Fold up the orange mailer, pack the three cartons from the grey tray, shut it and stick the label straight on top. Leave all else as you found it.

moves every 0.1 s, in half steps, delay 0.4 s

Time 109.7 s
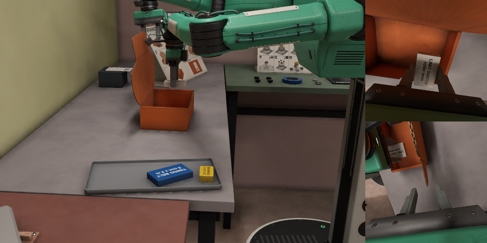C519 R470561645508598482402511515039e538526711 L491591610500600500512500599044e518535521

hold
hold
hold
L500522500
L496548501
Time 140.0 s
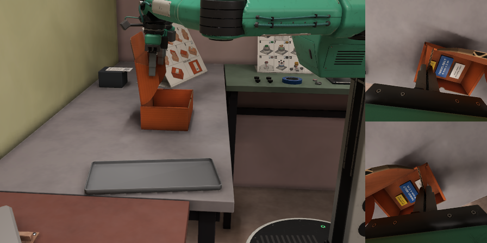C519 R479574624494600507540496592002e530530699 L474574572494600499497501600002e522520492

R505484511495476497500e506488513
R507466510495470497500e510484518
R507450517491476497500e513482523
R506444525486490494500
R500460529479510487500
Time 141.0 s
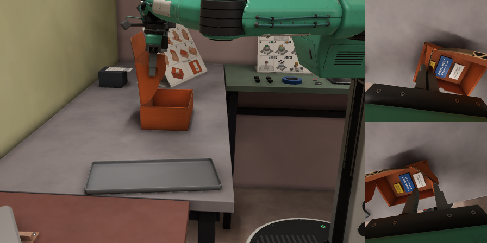C519 R481563631499600494525506597032e535527707 L474574572494600498496501600002e522520492

R494498523476538476500
R494498521476540476504
R493500519476540476500
R493500517477538478500
R492504515477538478500e522518518
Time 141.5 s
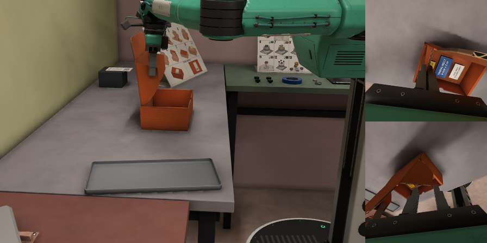C519 R479563638515594469559517579032e540532713 L474574572494600498496501600002e522520492

R493506512475538478500e525516522
R493512511474538476500e527524519
R493516511474538476500
R492516509474538476500
R492518509475538478500
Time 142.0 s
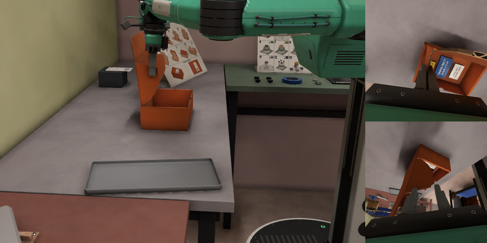C519 R476563643517580442587516548036e547538719 L474574573494600498496501600002e522520492

R493520506475538478500
R493520504477536478504
R494518502480530481500
R496512501486522488500
R500506500492512494500
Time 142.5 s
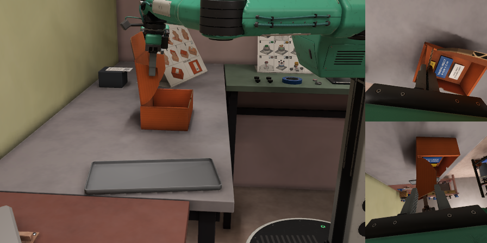C519 R474568646507560421599503511036e556545725 L474574573494600498496502600002e522520492

hold
hold
hold
hold
R501498498
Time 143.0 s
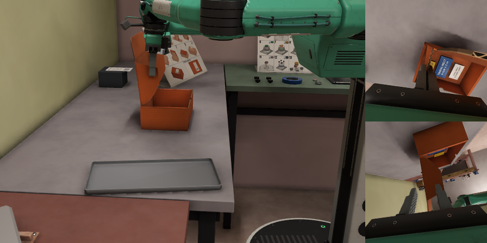C519 R472572647494547412599488488040e563550729 L474574573494600498496502600002e522520492

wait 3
R501498498
R503496495
hold
R501498496
hold
hold
R498504488501498498500
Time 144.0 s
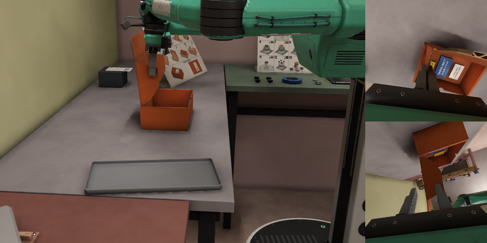C519 R473572647494546412599488488040e563550729 L474574573494600498496502600002e522520492

R492508473501498496500
R490510459499498496500
R489508451499498498500
R493506448
R496502447e472502477
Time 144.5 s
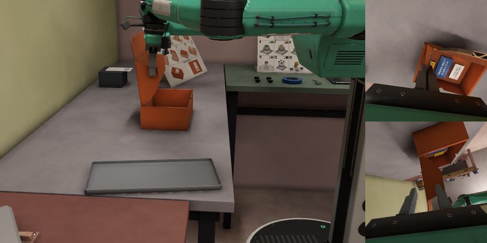C519 R472573645496547412599487489040e562550728 L474574573494600498496502600002e522520492

R499498448
R497498449500500500500
R496498447
R495498449
R496498459
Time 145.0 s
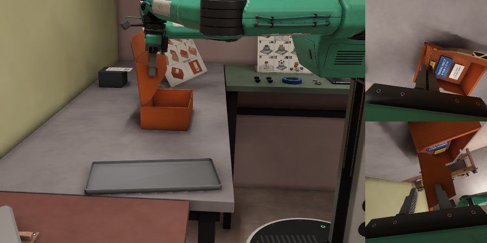C519 R469575632497547412598486490040e555552722 L474574573494600498496502600002e522520492

R496500474500500500486
R494500487
R491500497500500500472 L504502499498500499500
hold
R499498498
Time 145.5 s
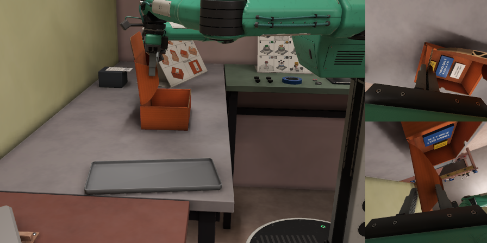C519 R468575621498547412598486490038e550553717 L474574572494600498496501600002e522520492

hold
L503504497
hold
hold
hold
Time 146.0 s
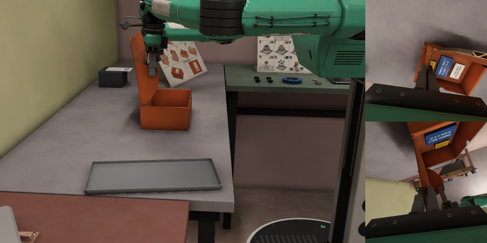C519 R467575620499546411599486492007e548554715 L474574573495600498496502600002e522520492

R505498496502506506500 L510506497498500509500
R513496496502506514500 L518510497501500516500
R522496496503506522500 L525514494501500525500
R528498496503506530500 L530518495502500533500
R530500497502506533500 L532522495500500535500e512504469
R530502497502504533500 L532524495500500535500e511504474
R529504498502504533500e533502526 L530524495502500535500
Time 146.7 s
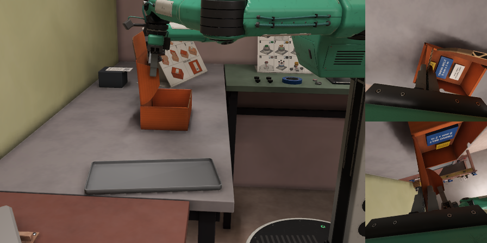C519 R468575620496547412599492492007e550554716 L475574572489599499496501600002e523521490

R529506498502506533500 L528526496502500535500
R527508498502506533500 L526528496502500535500
R527510498500504535500 L526530496501500537500
R527510498500504534500 L524530497500500535500
R527512498500506534500 L520530496502500535500
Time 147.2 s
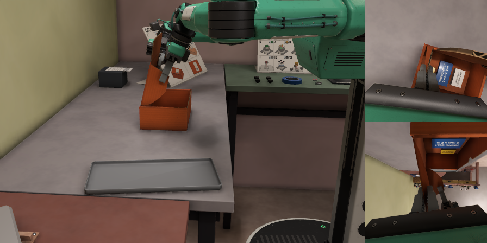C519 R476576619482545413597525492007e559556724 L483579572457590501496497600002e526522481

R525514499500506534500 L518532497502498535500
R523514499500504534500 L518532497502498535500e500542513
R516512499499504525500 L514526498502498529500
R511508501497504518500 L510520497502498520500
R506502500497504509500
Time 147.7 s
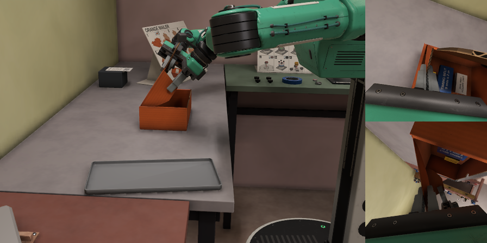C519 R483580618467539414583555494007e569558729 L488586571430571504499494600002e528530479

R502498499 L505506496499498504500
L503502497
hold
L503502497500498500514
hold
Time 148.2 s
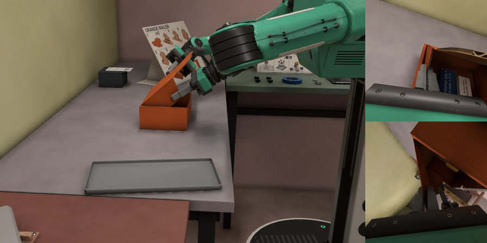C519 R487584618459533415569573495007e575562731 L491592571416554505500491600002e528538480

L507498496500500500517
L522486496
L537474491500500500477e501490498
L544460478494502495500e504472480
L540448467491508490500e513452461
